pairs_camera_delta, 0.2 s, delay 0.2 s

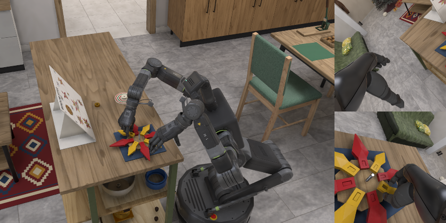R -207 116 1858, -5 77 63, -38 57 -73, 8, tips 17 31 124, 16 63 125, 7 45 62, -10 43 56, -22 42 51. L -9 143 1436, -5 77 63, 98 -10 20, 96, tips 15 12 123, 21 -106 124, 4 -106 125, -13 -107 122, -28 -104 102. Base. Camera 2103, 5 -77 -63

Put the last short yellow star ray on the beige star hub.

R: position x=+0 y=+6 z=+5 grip=-8 thumb thumb_x=+2 thumb_y=+32 thumb_z=-14 index index_x=+6 index_y=-33 index_z=-16 middle middle_x=+0 middle_y=+0 middle_z=+0 ring ring_x=+0 ring_y=+0 ring_z=+0 little little_x=+1 little_y=-1 little_z=+0 | L: position x=+0 y=+0 z=+0 thumb thumb_x=+0 thumb_y=+0 thumb_z=+0 index index_x=+0 index_y=+0 index_z=+0 middle middle_x=+0 middle_y=+0 middle_z=+0 | base forward=+0 left=+0 turn_left=+0.0
